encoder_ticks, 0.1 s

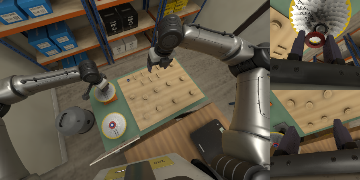R joints 89 43 -78 115 94 -101 71, 460 -169 312, 0 0 -100, 3 -100 0, 69. L joints 92 38 -105 113 86 -77 31, 464 141 180, 0 0 -100, 71 71 0, 39. Torso joints 392. Base. Camera 215 -10 687, 35 -7 -93, -19 -98 0
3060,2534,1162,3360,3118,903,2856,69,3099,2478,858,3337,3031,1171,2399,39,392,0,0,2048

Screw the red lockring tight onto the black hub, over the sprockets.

3060,2534,1161,3359,3118,902,2856,69,3084,2495,850,3335,3013,1181,2392,29,392,0,0,2048
